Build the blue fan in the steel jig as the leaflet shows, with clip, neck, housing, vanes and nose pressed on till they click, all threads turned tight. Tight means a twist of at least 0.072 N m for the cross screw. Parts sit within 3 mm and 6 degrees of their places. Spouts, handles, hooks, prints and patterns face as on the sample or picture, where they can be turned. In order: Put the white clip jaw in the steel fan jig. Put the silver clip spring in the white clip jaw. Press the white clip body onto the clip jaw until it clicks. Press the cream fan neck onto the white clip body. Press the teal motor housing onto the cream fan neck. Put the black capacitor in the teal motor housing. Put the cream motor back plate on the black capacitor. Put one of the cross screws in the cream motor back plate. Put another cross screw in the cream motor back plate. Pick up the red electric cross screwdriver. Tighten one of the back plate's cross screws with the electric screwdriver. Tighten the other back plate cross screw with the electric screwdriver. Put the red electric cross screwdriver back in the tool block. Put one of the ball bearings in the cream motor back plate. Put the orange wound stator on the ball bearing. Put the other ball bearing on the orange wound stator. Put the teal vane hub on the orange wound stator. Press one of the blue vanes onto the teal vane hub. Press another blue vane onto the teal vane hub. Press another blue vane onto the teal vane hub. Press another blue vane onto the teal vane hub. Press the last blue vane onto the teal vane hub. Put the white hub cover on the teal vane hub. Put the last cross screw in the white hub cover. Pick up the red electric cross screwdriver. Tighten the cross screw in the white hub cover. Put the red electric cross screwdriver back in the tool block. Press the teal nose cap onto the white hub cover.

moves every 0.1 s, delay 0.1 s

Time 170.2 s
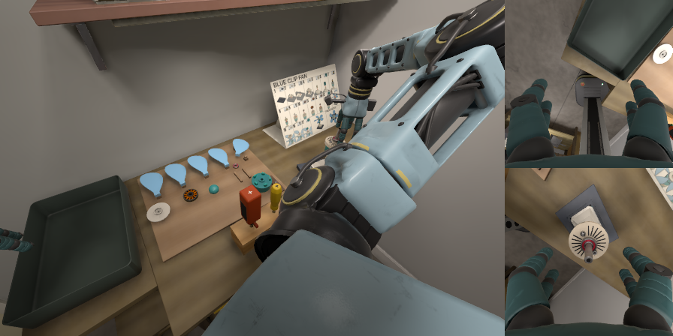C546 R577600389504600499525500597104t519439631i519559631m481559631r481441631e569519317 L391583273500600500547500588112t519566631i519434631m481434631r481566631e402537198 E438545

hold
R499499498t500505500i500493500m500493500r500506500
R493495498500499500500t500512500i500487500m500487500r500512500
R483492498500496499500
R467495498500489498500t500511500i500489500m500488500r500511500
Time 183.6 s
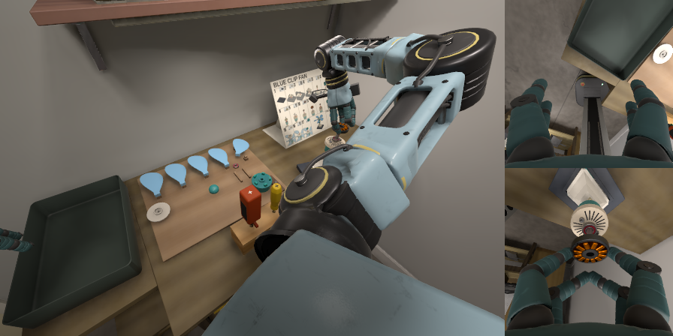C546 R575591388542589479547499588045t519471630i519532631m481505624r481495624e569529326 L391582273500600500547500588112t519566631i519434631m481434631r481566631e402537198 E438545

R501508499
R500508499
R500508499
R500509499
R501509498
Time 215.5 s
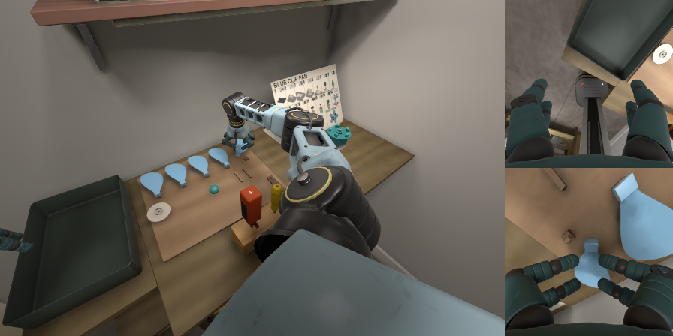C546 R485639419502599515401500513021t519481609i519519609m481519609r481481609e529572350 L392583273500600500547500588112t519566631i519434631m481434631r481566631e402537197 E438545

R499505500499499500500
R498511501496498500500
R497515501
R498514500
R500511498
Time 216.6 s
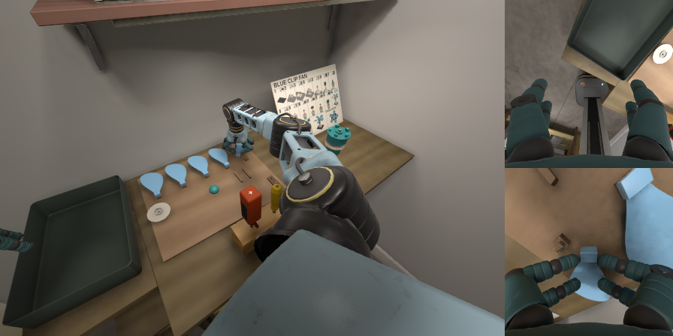C546 R484646420502599512401501511021t519481609i519519609m481519609r481481609e522575349 L392583273500600500547500588112t519566631i519434631m481434631r481566631e402537197 E438545

R501499498
Rt500505500i500495500m500495500r500505500
Rt500500499i500500499m500495500r500505500
Ri500501500m500495500r500505500
Rm500495500r500505500
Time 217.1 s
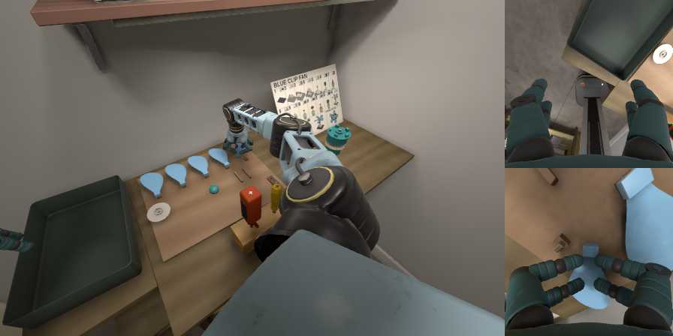C546 R484646420502599512401501511013t519486609i519515609m481513609r481487609e522575349 L392583273500600500547500588112t519566631i519434631m481434631r481566631e402537197 E438545

Ri500501500m500495500r500505500
Rm500495500r500505500
Rm500495500r500505500
Rt500501499i500497498m500498498r500502498
Rt500505498i500492496m500494495r500506495
Rt500504500i500495500m500497499r500502499
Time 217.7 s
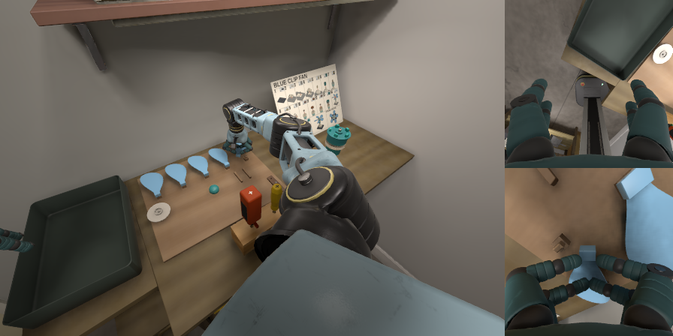C546 R484646420502599512401501511014t519485608i519515608m481507609r481493609e522575349 L392583273500600500547500588112t519566631i519434631m481434631r481566631e402537197 E438545

Rt500504501i500496501
Rt500501500i500499500m500498499r500502499
R500498498t500503497i500494495m500494495r500507495
Rt500506494i500490491m500490491r500511491
R500497498i500489491m500489491r500511491
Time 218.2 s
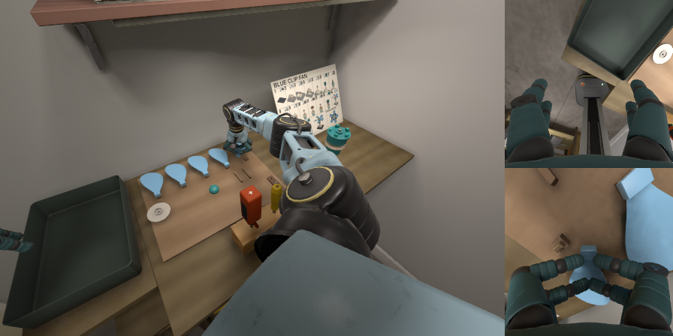C546 R484646420502599512401501511009t519487609i519512609m481506609r481494609e522575349 L392583273500600500547500588112t519566631i519434631m481434631r481566631e402537197 E438545

R501495498t500508494m500489491r500511491
R501490498t500508495
R501484498
R502474498500502501500
R505464497500504501500
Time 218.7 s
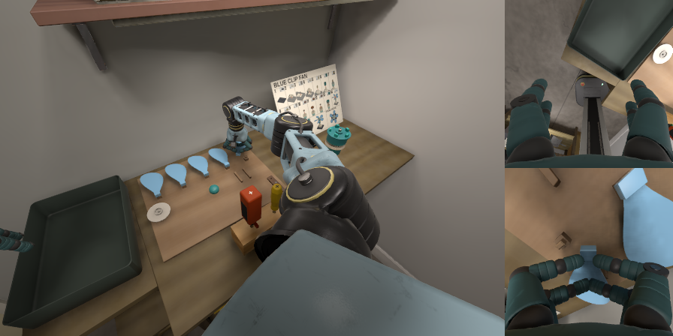C546 R484643420502599512401501512009t519487608i519512609m481505608r481495608e524574350 L392583273500600500547500588112t519566631i519434631m481434631r481566631e402537197 E438545

R513453495500508500500
R523447492500512499500
R535449489501516499500
R545455487501517500500
R553462485501518500500
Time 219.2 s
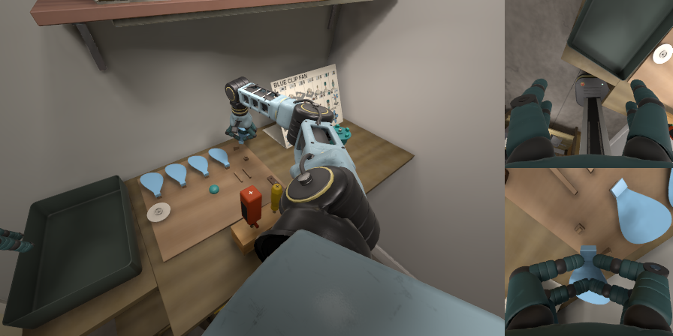C546 R490625418504599512403500524009t519487608i519512609m481505608r481495608e535566350 L392583273500600500547500588112t519566631i519434631m481434631r481566631e403537197 E438545

R557467484500518500500
R559470483500518499500
R559471483500518499500e537462479
R559471483500519499500e533464476
R560471483500519500500e530469475
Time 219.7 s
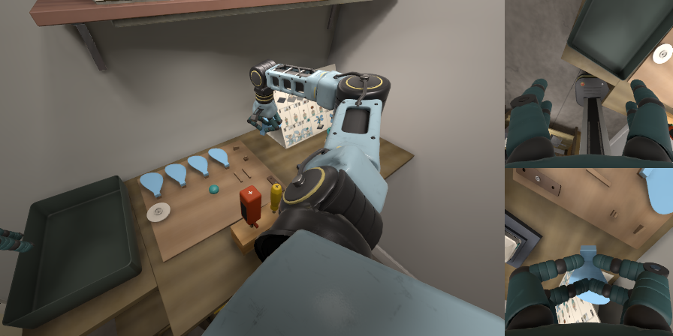C546 R514611412508599513413500549009t519487608i519512609m481505608r481495608e555548343 L392583273500600500547500588112t519566631i519434631m481434631r481566631e402537198 E438545

R560472484499519499500
R560472484500518499500
R560472484500518499500
R560471483500518499500
R560471483500519499500
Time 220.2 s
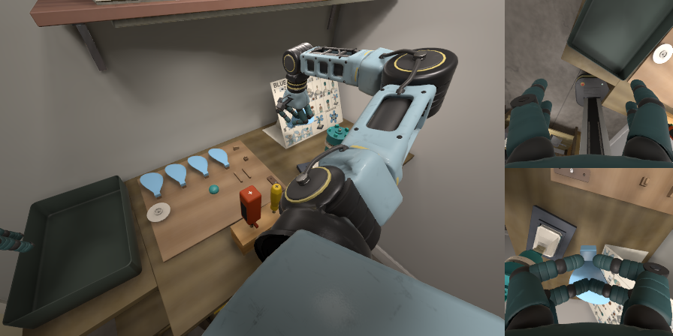C546 R542598405512599510431501573009t519487608i519512609m481505608r481495608e569534329 L392583273500600500547500588112t519566631i519434631m481434631r481566631e402537198 E438545

R559472484500519499500
R558472484500518499500
R559473484500518498500
R558477484500517498500
R556485484500517498500
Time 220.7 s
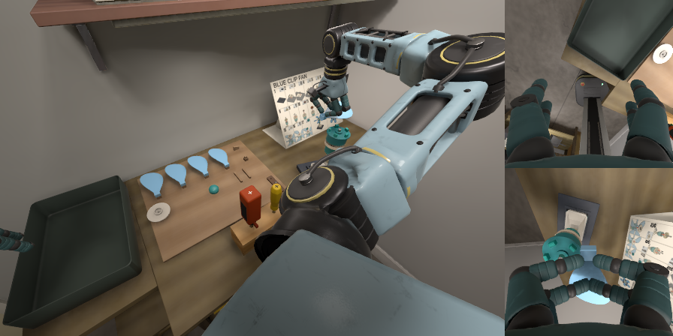C546 R565587399515599507452501587009t519487608i519512609m481505608r481495608e574529320 L391583273500600500547500588112t519566631i519434631m481434631r481566631e402537198 E438545

R547502487500514499500
R536518490500512499500
R521526494500508499500
R511525496i500488491
R504516498500502499500
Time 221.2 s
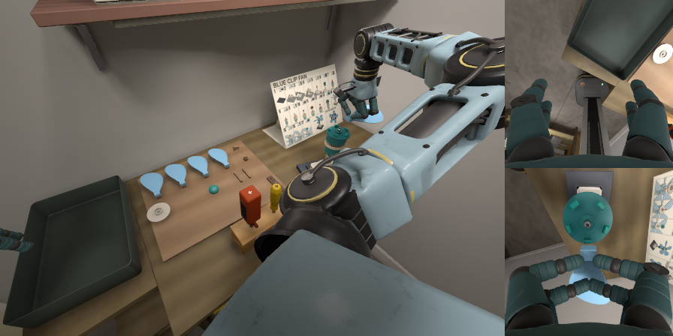C546 R584589394517598504470501596009t519487608i519512609m481505608r481495608e577530316 L391583273500600500547500588112t519566631i519434631m481434631r481566631e402537198 E438545

R501507498
hold
hold
hold
R500500498
R500502498500500501500
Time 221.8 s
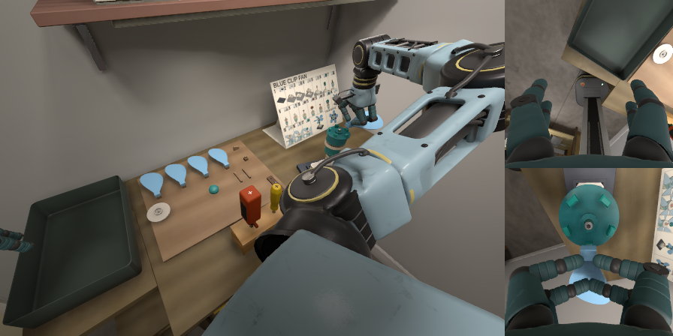C546 R585593394518598503472502596009t519487608i519512609m481505608r481495608e577531316 L391583273500600500547500588112t519566631i519434631m481434631r481566631e402537198 E438545

R500504498500500503500
R500505499
R501506499
R501506498
R501506498
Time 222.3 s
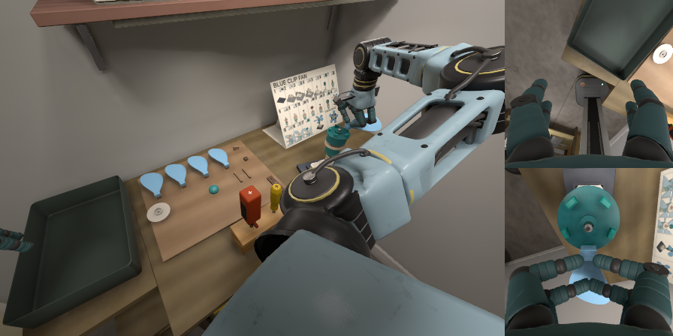C546 R584595394516599503472501596009t519487608i519512609m481505608r481495608e577532316 L391583273500600500547500588112t519566631i519434631m481434631r481566631e402537198 E438545

R500506498
R500506499
R500506499
R500506498
R500507498
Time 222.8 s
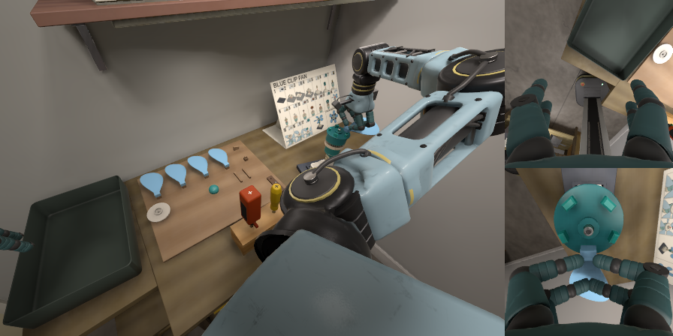C546 R585598394516599503472501596009t519487608i519512609m481505608r481495608e578532316 L391583273500600500547500588112t519566631i519434631m481434631r481566631e402537198 E438545

R500508499500500500500
R500510499t500507496i500488491
R500511500
R500512500500500499500t500507496i500488493
R500512500
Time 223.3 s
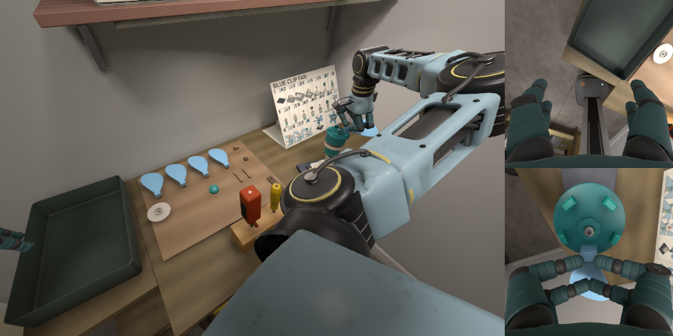C545 R585599394515599504473500596009t519487607i519513607m481505608r481495608e578533317 L391583274500600500547500588112t519566631i519434631m481434631r481566631e402538199 E438545

R499513500
R499515500
R499516500
R501502502500500500500 L501500502
R500501502500500499500
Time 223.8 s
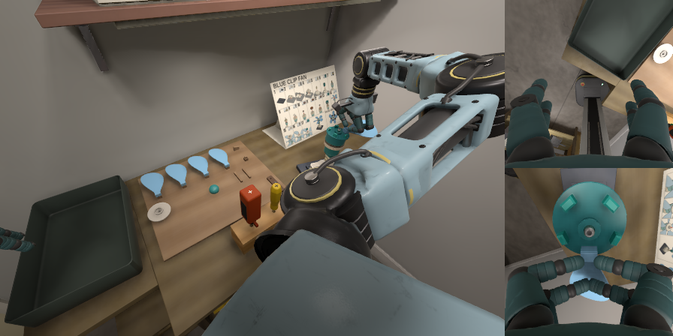C545 R585599395514599504473500596010t519487606i519513606m481505608r481495608e578534318 L391583274500600500547500588112t519566631i519434631m481434631r481566631e402538200 E438545

hold
R499503499500499498500
hold
hold
R500503499i500489494m500490492r500510492
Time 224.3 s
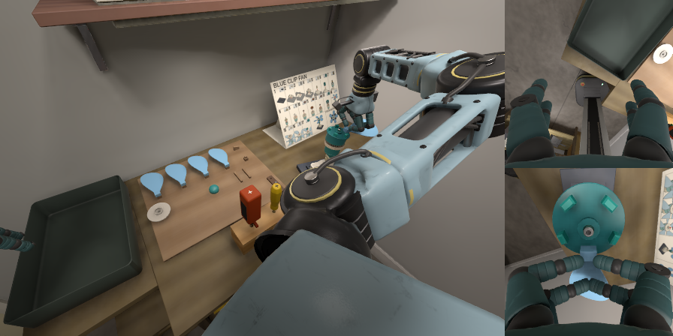C545 R585599394514599504473500596009t519487607i519513607m481505608r481495608e578533317 L391583274500600500547500588112t519566631i519434631m481434631r481566631e402538199 E438545

R499500499500500498500t500503498i500495497m500495496r500505496
R500497498t500499500i500501500m500501500r500499500
R500496498t500497500i500503500m500502500r500498500
R500495498t500495500i500505500m500504500r500496500
R500495498t500494501i500505501m500511500r500488500
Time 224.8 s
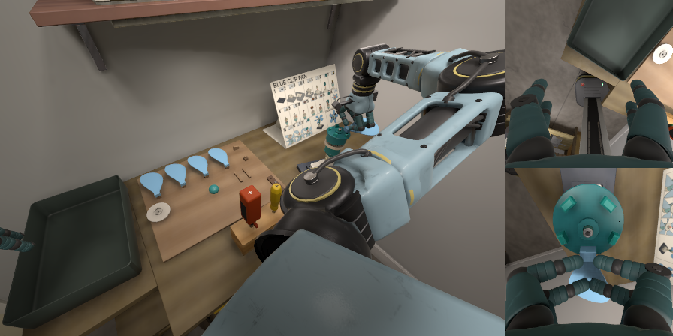C546 R585598394515599504473501596012t519485607i519514607m481507609r481493609e578533316 L391583273500600500547500588112t519566631i519434631m481434631r481566631e402537198 E438545

R501495498t500497501
R501496498t500499501i500502501m500509500
R501495499t500500501
R500491499i500501501m500502500
R500488499
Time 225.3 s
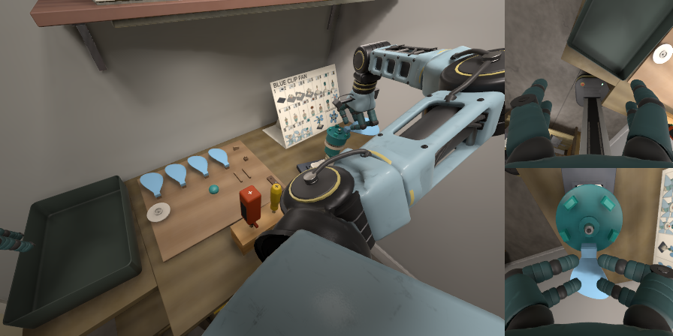C546 R585596394516599504473501596021t519481609i519518608m481518609r481482609e578532315 L391583273500600500547500588112t519566631i519434631m481434631r481566631e402537198 E438545

R500490498
hold
hold
hold
R498491499500499500500
R493483499500497500500i500501500
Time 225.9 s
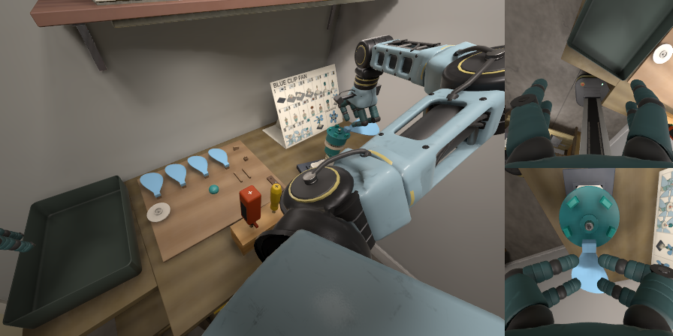C546 R585593394516599504473501596021t519481609i519518609m481519609r481482609e578531315 L391583273500600500547500588112t519566631i519434631m481434631r481566631e402537198 E438545

R480482500500493500500
R465488501500487500500
R449502502500480500500
R439515503500473501500
R433524504500469501500
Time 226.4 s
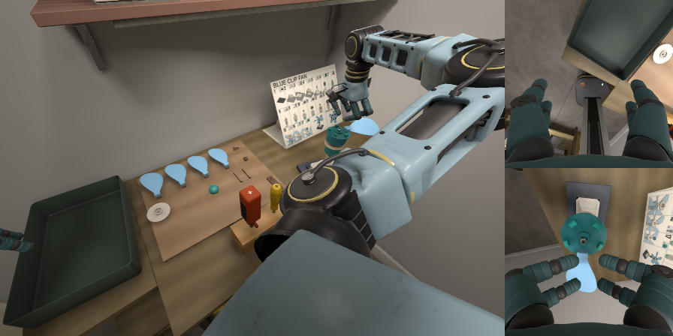C546 R574589395515599506460501592022t519481609i519519609m481519609r481482609e577530316 L391583273500600500547500588112t519566631i519434631m481434631r481566631e402538198 E438545

R430527503500467501500
R430528503500467501500
R430528503500466501500
R430528503500466501500
R430528504501466501500
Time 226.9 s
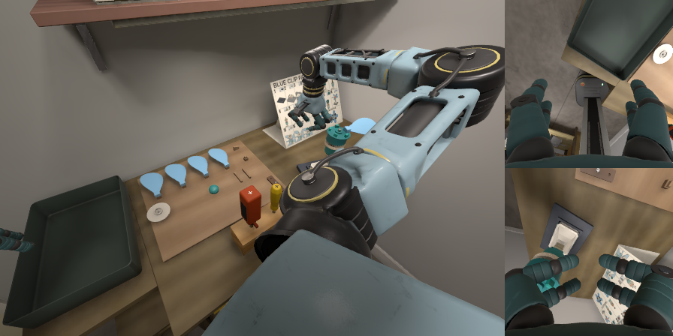C546 R544600397511599512422501562022t519481609i519519609m481519609r481482609e573534323 L391583273500600500547500588112t519566631i519434631m481434631r481566631e402537198 E438545

R430528504501467501500
R430528504500467501500
R430528504500467501500
R430529504500467501500
R430529503501467501500
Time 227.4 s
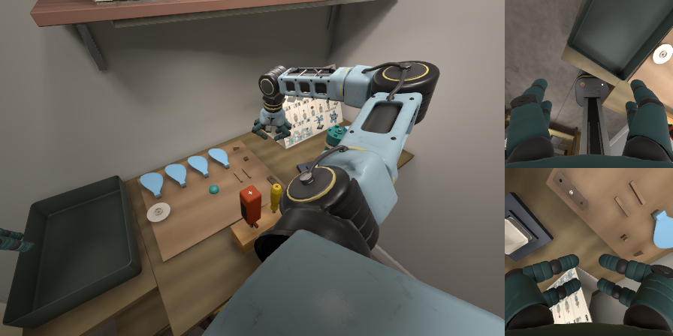C546 R513613399504599515401501516022t519481609i519519609m481519609r481482609e563543337 L392583273500600500547500588112t519566631i519434631m481434631r481566631e402537198 E438545

R431528504501467501500
R431529504501466501500
R433531504500467501500
R441535503501471501500
R452537502501477501500
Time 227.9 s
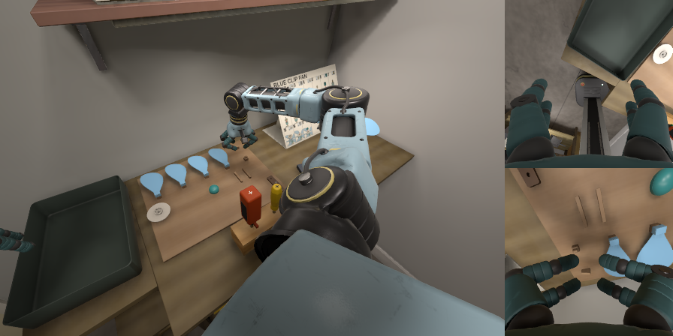C546 R483626402495599514406500467022t519481609i519519609m481519609r481482609e546559348 L392583273500600500547500588112t519566631i519434631m481434631r481566631e402537198 E438545

R469534501501485500500
R484527500501491500500
R495517500
hold
hold
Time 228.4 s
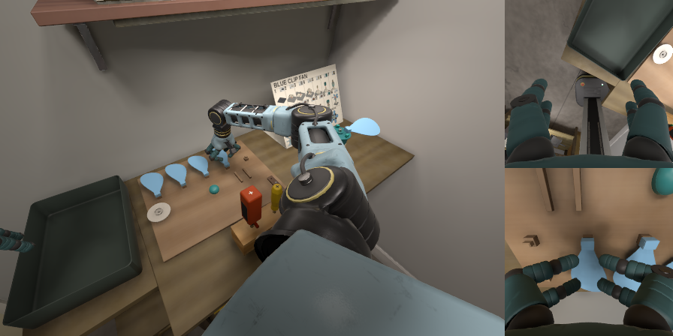C546 R469640403492599513416500445022t519481609i519519609m481519609r481481609e534569350 L392583273500600500547500588112t519566631i519434631m481434631r481566631e402537197 E438545

hold
hold
R500504499
R501510499
R501513499
R501512499
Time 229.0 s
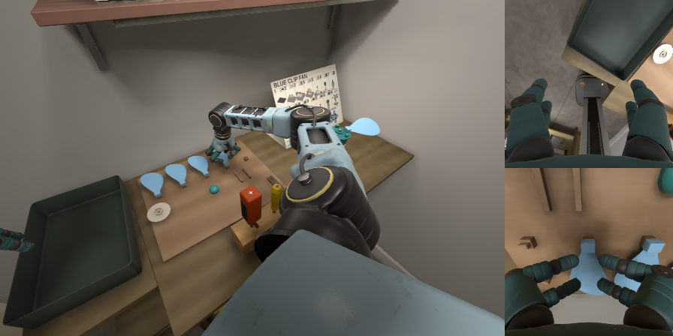C546 R469642403492599513416500446022t519481609i519519609m481519609r481481609e533569350 L392583273500600500547500588112t519566631i519434631m481434631r481566631e402537198 E438545

R501510499
R501508499
hold
hold
hold
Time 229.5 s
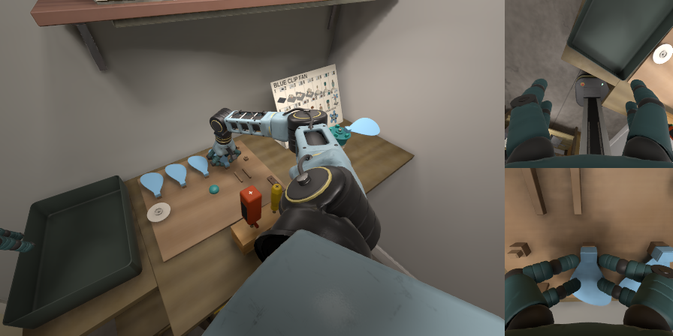C546 R469646403492599513416500446022t519481609i519519609m481519609r481481609e532571350 L392583273500600500547500588112t519566631i519434631m481434631r481566631e402537198 E438545

hold
R500499498t500505500i500495500m500495500r500505500
hold
Rt500505500r500505500
Rt500499500m500495500r500505500
Ri500501500m500495500r500505500
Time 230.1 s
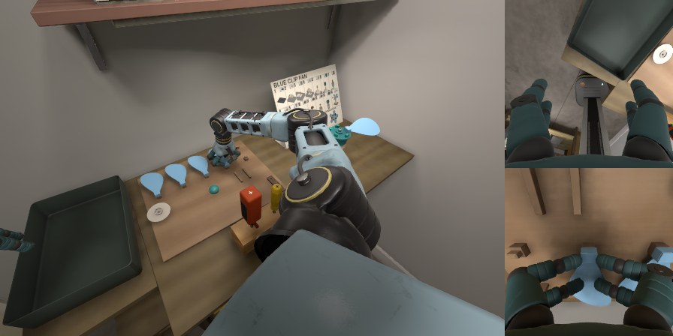C546 R469646403492599513416500446015t519485609i519516609m481514609r481486609e532571350 L392583273500600500547500588112t519566631i519434631m481434631r481566631e402537198 E438545

Rr500505500
Rm500495500r500505500
Rm500495500r500505500
Rm500495500r500505500
Rt500501499i500498499m500499499r500501499
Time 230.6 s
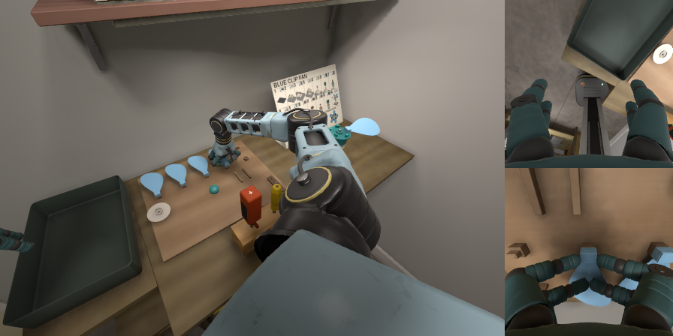C546 R469646403492599513416500446017t519483609i519517609m481507609r481493609e532571350 L392583273500600500547500588112t519566631i519434631m481434631r481566631e402537198 E438545

Rt500504498i500493496m500496496r500505496
Rt500507495i500489493m500492492r500508492
Rt500506496m500492493
Rt500504499i500495499m500495497r500505497
Rt500502500i500497500
Ri500496499r500505497
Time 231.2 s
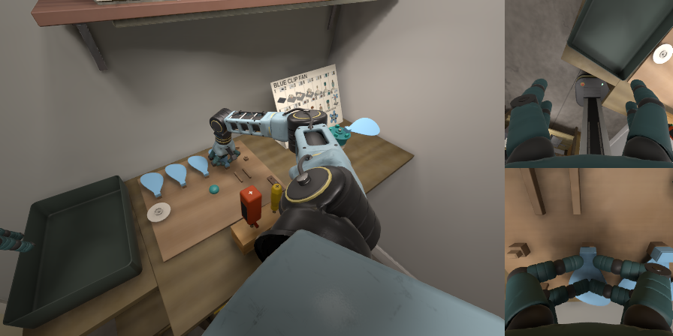C546 R469646403492599513416500446010t519486607i519512607m481506607r481495607e532571350 L392583273500600500547500588112t519566631i519434631m481434631r481566631e402537198 E438545

Rt500504499i500495498m500494496r500506496
hold
Rt500505498i500494497m500492495r500507495
Rt500505497i500493495r500508494
Ri500492495m500491494r500509494
hold
Rt500506496i500490494m500490493r500510493
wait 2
R500500499
R500499499
hold
R501495499
R501489499
R508482500
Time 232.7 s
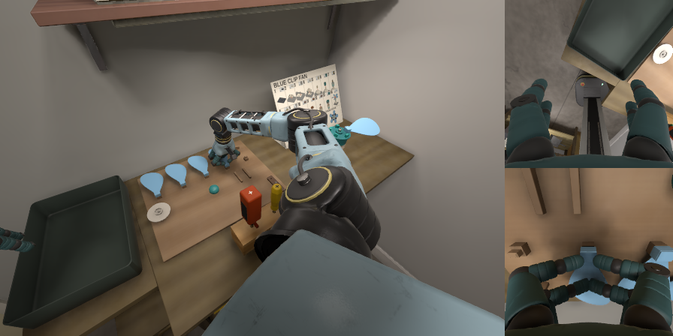C546 R469646403492599513416500446009t519487608i519513608m481505608r481495608e532571350 L392583273500600500547500588112t519566631i519434631m481434631r481566631e402537198 E438545

R520477502500498500500
R536474505500496500500
R548471507500492501500
R556468508500489501500
R560467508500487501500
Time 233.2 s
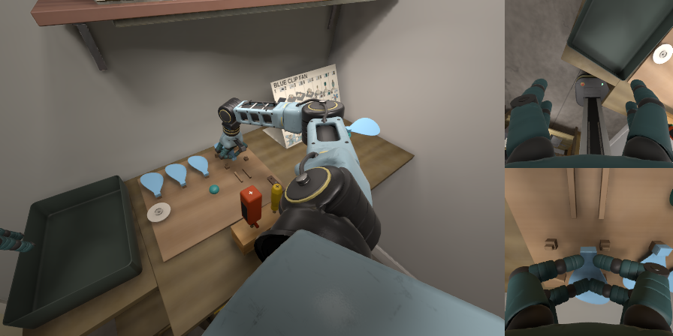C546 R479637405491599513418500442009t519487608i519512608m481505608r481495608e541564349 L392583273500600500547500588112t519566631i519434631m481434631r481566631e403537198 E438545

R560466507500487501500
R561466505500487500500
R561467502500487500500e530471481
R561467499500487500500e529475479
R561467496499487501500
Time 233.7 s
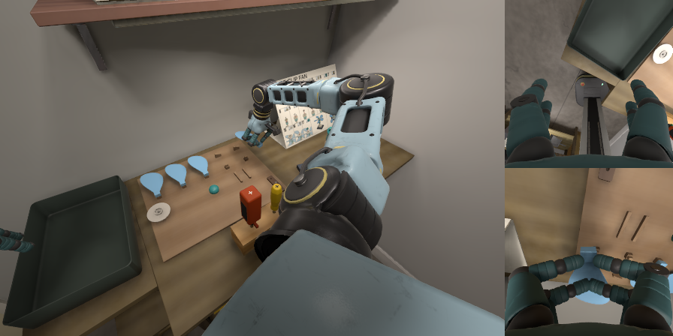C546 R505622408487599511431500427009t519487608i519512608m481505608r481495608e557548342 L392583273500600500547500588112t519566631i519434631m481434631r481566631e402537198 E438545

R561467493499488501500
R560467490500487501500
R559467486500487500500
R558467483500487500500
R557467480499487500500
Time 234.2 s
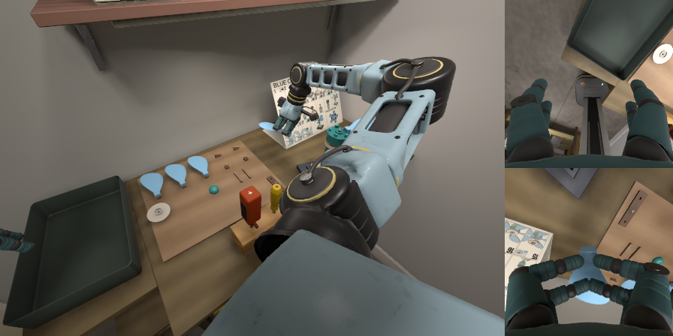C546 R531609405483598509447499415009t519487608i519512608m481505608r481495608e569538330 L392583273500600500547500588112t519566631i519434631m481434631r481566631e402538198 E438545

R556468479499488500500
R554471479499489500500
R546475482500491500500
R536482486500494500500
R523490491t500507496i500489492m500490492r500511492
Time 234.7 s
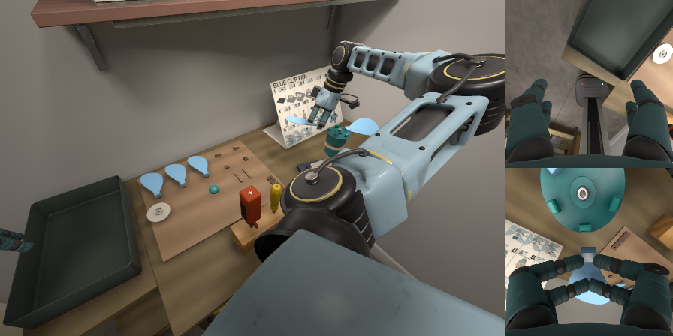C546 R554596397481598506462498408009t519487608i519512608m481505608r481495608e577535318 L391583273500600500547500588112t519566631i519434631m481434631r481566631e402538198 E438545

R512495495
hold
hold
hold
R500500498
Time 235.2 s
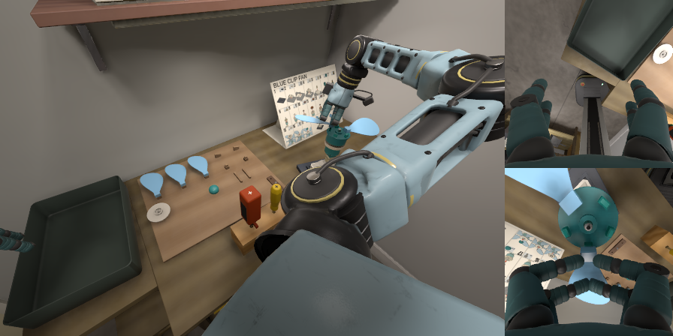C546 R560593395482598505464498407009t519487608i519513608m481505608r481495608e579534316 L391583273500600500547500588112t519566631i519434631m481434631r481566631e402538198 E438545

R500502498499500500500
R500504498498499501500
R500505499
R500506499
R500506498499500500500
R501506498
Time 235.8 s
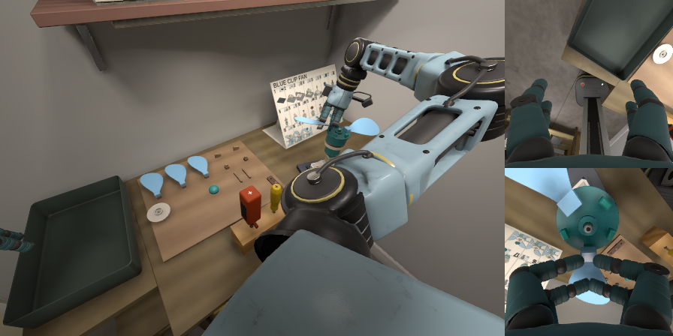C546 R560595395481598503465496406009t519487608i519513608m481505608r481495608e578535317 L391583273500600500547500588112t519566631i519434631m481434631r481566631e402538198 E438545

R501506498
R501506499
R500506499
R500506499
R501507499
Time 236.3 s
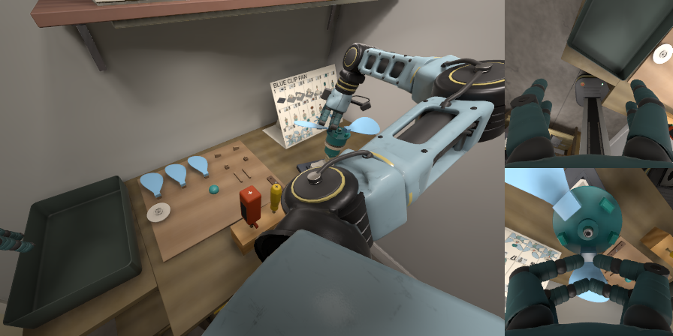C546 R560598395481598502465495406009t519487608i519513608m481505608r481495608e578536318 L391583273500600500547500588112t519566631i519434631m481434631r481566631e402538198 E438545

R501508499
R501509499
R501510499
R502511499
R502513500
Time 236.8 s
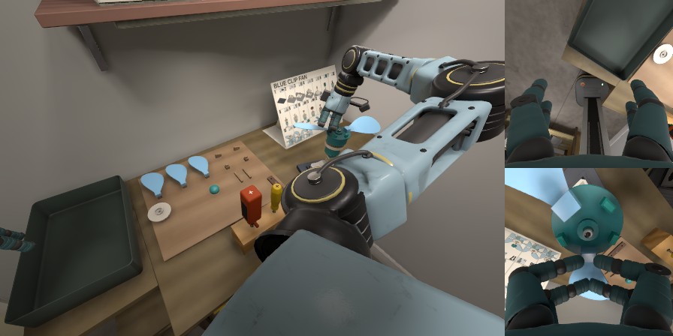C545 R560599395482598502465496406010t519487607i519513607m481505608r481495608e579537319 L392583274500600500547500588112t519566631i519434631m481434631r481566631e403538199 E438545

R502514500
R502515500
R502516500
R502517500
R503502501500500501500
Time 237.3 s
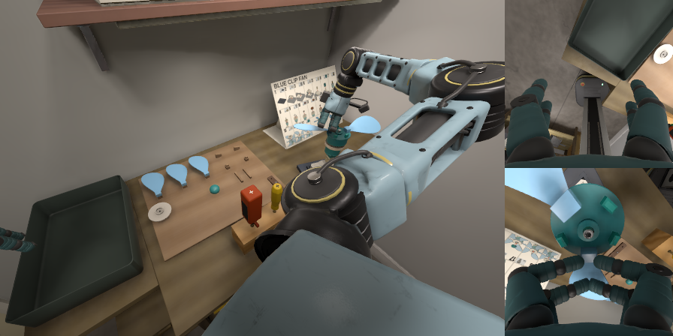C545 R561599396483598503465496406010t518487606i519513606m481505608r481495608e579537320 L392583274500600500547500588112t519566631i519434631m481434631r481566631e403538200 E438545

hold
hold
hold
hold
hold
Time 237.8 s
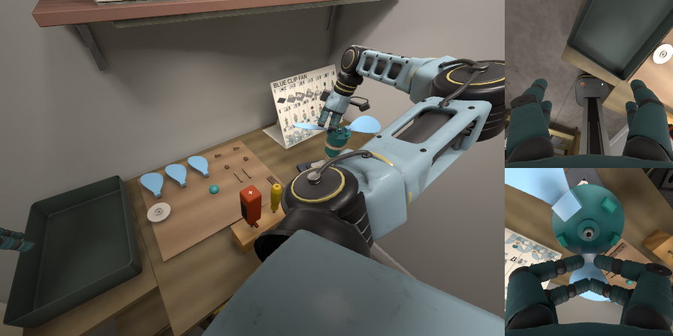C545 R560599395483599502465496406010t519488607i519513607m481505608r481495608e578536318 L392583274500600500547500588112t519566631i519434631m481434631r481566631e402538199 E438545

R501501498500501502500t500506497i500490494m500490493r500510492
R501498498t500503499i500495498m500495497r500505497
R501497498t500499500i500501500m500501500r500499500
R501496498t500497500i500503500m500503500r500497500
R500496498t500495500i500505500m500504500r500496500 L500500498
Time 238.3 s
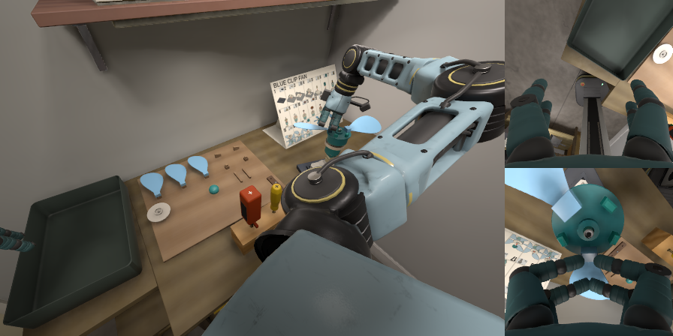C546 R560598395482598502465495407010t519487607i519513608m481506609r481495609e578536317 L392583274500600500547500588112t519566631i519434631m481434631r481566631e402537198 E438545

R500495498t500494501i500506501m500511500r500488500
R500495498t500497501i500503501r500489500
R500495499t500498501
R500492499m500504500
R500489499t500500501
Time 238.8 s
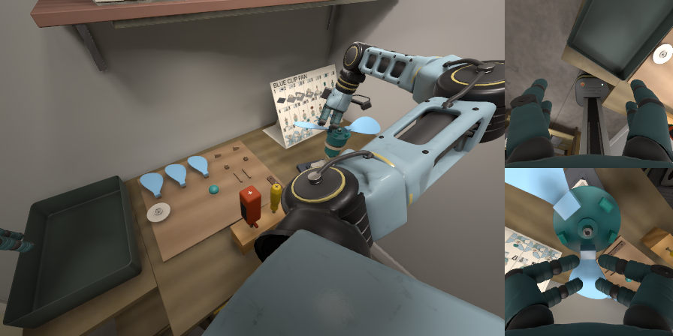C546 R560597395481598503464496407021t519482608i519518608m481517609r481483609e579536317 L391583273500600500547500588112t519566631i519434631m481434631r481566631e402538198 E438545

R501490498t500500501
R501494498
Ri500500501
hold
hold
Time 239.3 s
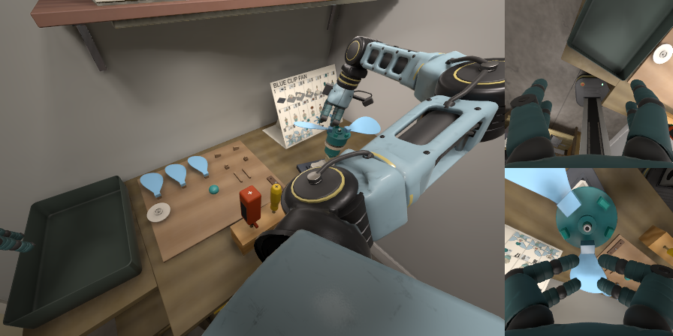C546 R560594395481598503464496407021t519481609i519519609m481518609r481482609e578535317 L391583273500600500547500588112t519566631i519434631m481434631r481566631e402538198 E438545

hold
R499489498i500501500m500501500r500499500
R497478498
R490469498500502500500
R479467498500504500500
R463480497500507500500e494489502
